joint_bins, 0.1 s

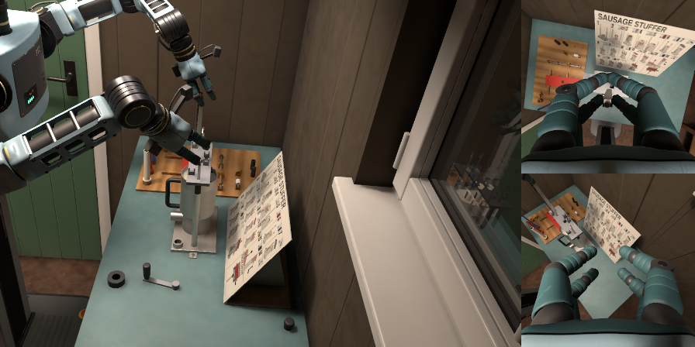R joints 82 74 -57 98 -70 75 -114, 535 -292 1325, 46 54 -71, 76 -65 0, 28, tips 19 -22 131, 19 22 131, -19 22 131, -19 -23 131. L joints 114 29 -99 98 -95 83 -12, 550 88 1255, 45 6 -89, 16 -99 1, 0, tips 19 6 130, 19 -7 130, -19 -13 131, -19 12 131. Torso joints 858. Base. Camera 571 -1144 1870, 11 82 -57, 99 -4 13

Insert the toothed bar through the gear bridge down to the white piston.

128 128 128 128 128 128 128 65 128 128 128 128 128 128 128 128 128 128 128 128 124 128 126 129 125 124 126 0 128 128 128 128 128 128 128 128 128 128 128 128 128 128 128 128
